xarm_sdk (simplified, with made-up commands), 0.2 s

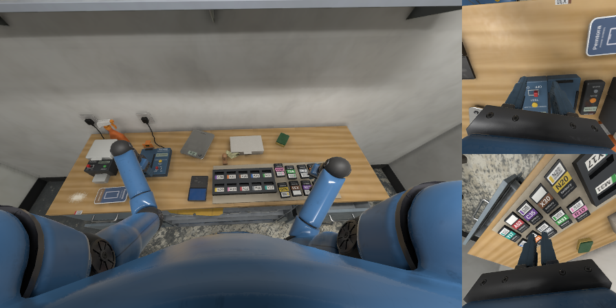R 382 -420 183, 25 -17 -96, 56 83 0, 13. L 487 429 118, 0 0 -100, 26 97 0, 47. Base. Camera 100 -3 869, 54 -3 -84, -6 -100 0
right.set_servo_cartesian([381.5, -420.1, 182.8, 180.0, 17.2, 146.0])
right.set_gripper_position(119)
left.set_servo_cartesian([486.7, 428.8, 118.4, 179.9, 0.0, 165.1])
left.set_gripper_position(426)
base.move(0.0, 0.0, 0.0)

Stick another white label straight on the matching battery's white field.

right.set_servo_cartesian([381.1, -420.5, 182.7, 179.9, 17.2, 146.0])
left.set_servo_cartesian([486.3, 428.3, 118.9, 179.9, 0.0, 165.1])
base.move(-8.0, 49.7, 2.7)
